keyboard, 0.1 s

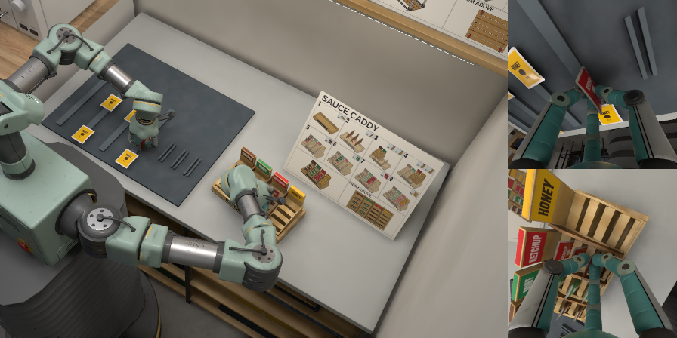R 161 1492 841, 38 89 24, -67 44 -59, 4, tips 0 -13 148, 8 4 147, -5 7 146. L -231 1537 1078, -15 98 9, 84 18 -51, 0, tips 0 13 145, 5 -2 146, -5 -2 146. Base. Camera 1575, 7 84 54, 100 -9 0

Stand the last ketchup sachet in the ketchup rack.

R> z5 thumb 0 -2 0 index 1 1 0 middle -2 1 0 L> z24
